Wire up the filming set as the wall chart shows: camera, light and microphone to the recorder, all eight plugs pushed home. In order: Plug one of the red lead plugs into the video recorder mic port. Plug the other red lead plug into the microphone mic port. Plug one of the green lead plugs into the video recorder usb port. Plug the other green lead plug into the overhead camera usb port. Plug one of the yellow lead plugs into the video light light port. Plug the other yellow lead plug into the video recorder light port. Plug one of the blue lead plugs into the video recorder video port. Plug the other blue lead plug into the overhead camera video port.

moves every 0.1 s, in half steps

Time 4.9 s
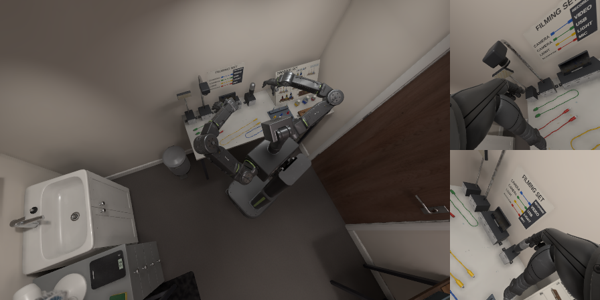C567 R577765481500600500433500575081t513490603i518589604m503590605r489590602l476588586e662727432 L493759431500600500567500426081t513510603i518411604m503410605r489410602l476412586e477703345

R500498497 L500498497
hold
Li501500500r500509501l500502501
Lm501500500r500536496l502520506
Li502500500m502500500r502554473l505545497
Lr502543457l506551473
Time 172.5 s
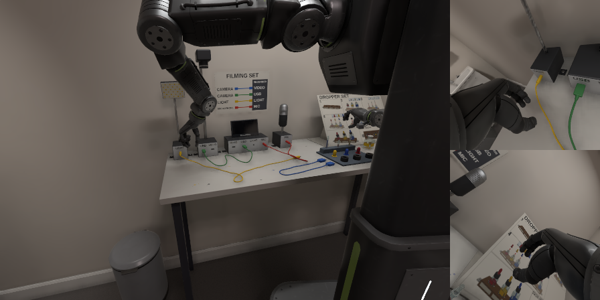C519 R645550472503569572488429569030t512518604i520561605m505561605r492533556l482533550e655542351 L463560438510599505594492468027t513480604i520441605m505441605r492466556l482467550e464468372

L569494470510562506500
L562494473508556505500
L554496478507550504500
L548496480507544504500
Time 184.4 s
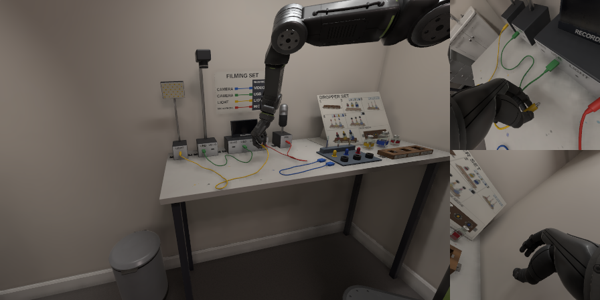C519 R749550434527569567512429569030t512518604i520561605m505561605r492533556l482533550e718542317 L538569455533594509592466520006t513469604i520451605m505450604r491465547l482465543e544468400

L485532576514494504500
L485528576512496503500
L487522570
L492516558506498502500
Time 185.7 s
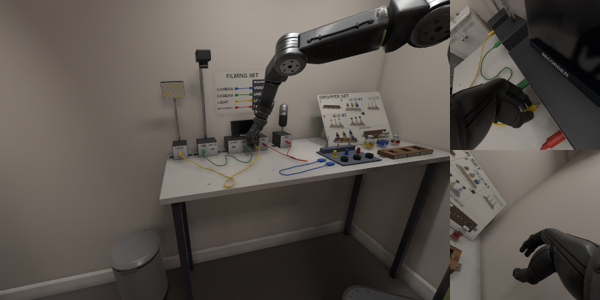C519 R749550434527569567511429569030t512518604i520561605m505561605r492533556l482533550e718542317 L534575474531594517592466520006t513469604i520451605m505450604r491465547l482465543e550481410

L501496503
L502496504
L501498506502498501500
hold
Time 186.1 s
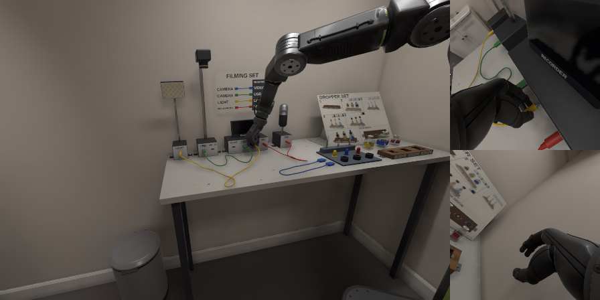C519 R749550434527569567512429569030t512518604i520561605m505561605r492533556l482533550e718542317 L534575475531593519592466521006t513469604i520451605m505450604r491465547l482465543e550482410

L500498504
L500496504
L500496504500498500500
L500498504
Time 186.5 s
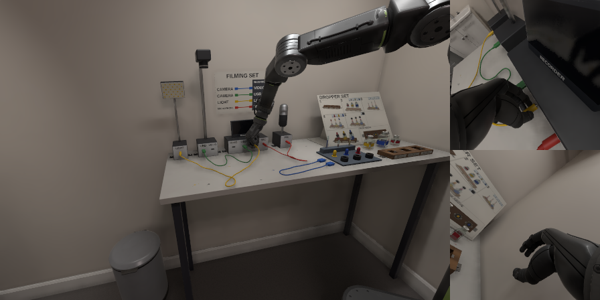C519 R749550434527569567511429569030t512518604i520561605m505561605r492533556l482533550e718542317 L534575476530593519592466521006t513469604i520451605m505450604r491465547l482465543e550482411

hold
L501498503
hold
L502498501503500499500
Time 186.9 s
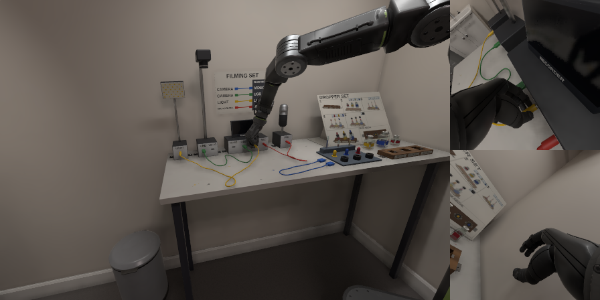C519 R749550434527569567511429569030t512518604i520561605m505561605r492533556l482533550e718542317 L534575476530593519591466522006t512469604i520451605m505450604r491465547l482465543e550483411

Lt504479491i498509497r500499500
hold
L502498501
hold
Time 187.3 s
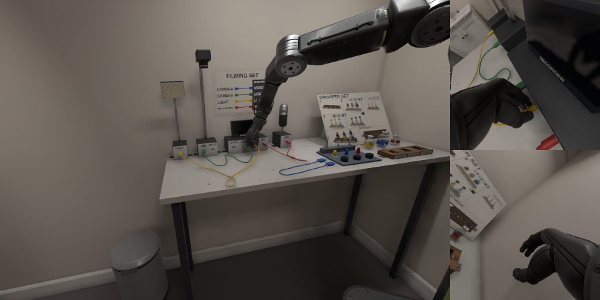C519 R749550434527569567511429569030t512518604i520561605m505561605r492533556l482533550e718542317 L534575476531593520591465522006t512469604i519451605m505450604r491464547l482465543e550483411

L501500503t504477490i499511496m500511495
L500500504
L500500507m499511495
L502500508
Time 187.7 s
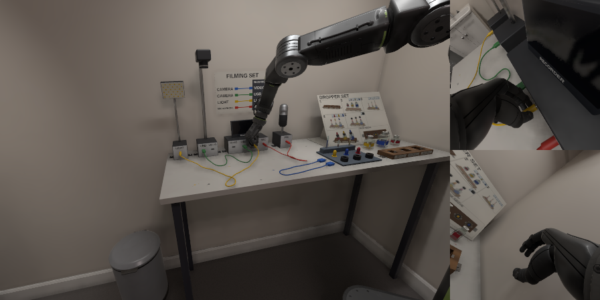C519 R749550434527569567511429569030t512518604i520561605m505561605r492533556l482533550e718542317 L533575476530593520591466522006t512469604i520451605m506450605r491464547l482465543e550483411

L502500508
L501500510
L501498510
L501498510
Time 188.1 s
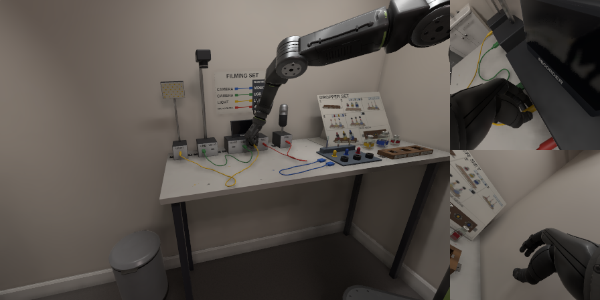C519 R749550434527569567511429569030t512518604i520561605m505561605r492533556l482533550e718542317 L533575477530593520591466522006t510469604i520451605m505450605r491464547l482465543e551484412

Lt507477490i498510496m500512494
hold
hold
L505500510t508476489m499513494
hold
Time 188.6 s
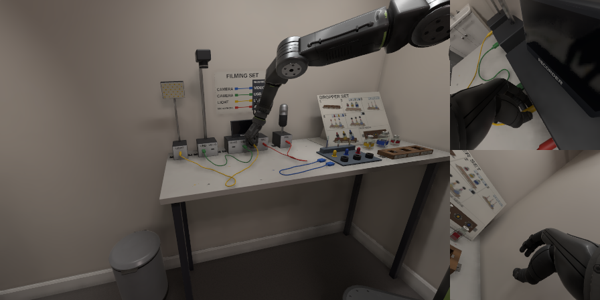C519 R749550434527569567511429569030t512518604i520561605m505561605r492533556l482533550e717542317 L533575477530593520591466522005t510469604i520451605m505450605r491464547l482465543e551484412

L506500513
hold
L504500512
hold
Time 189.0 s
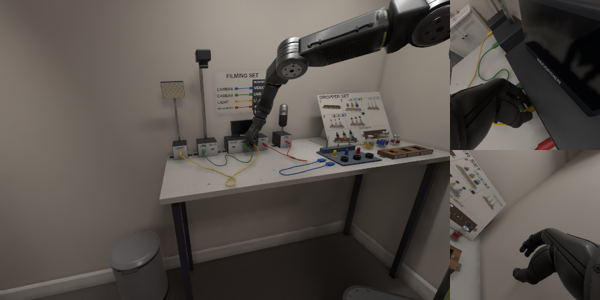C519 R749550434527569567511428569030t512518604i520561605m505561605r492533556l482533550e717542317 L533575477530593519591466522005t510468604i519451605m503450605r491464547l482465543e551484412

Lt509476488i498511495
hold
hold
L502500504t505488496i500506498m501507497
L504498498t500501500i501500500m500501500
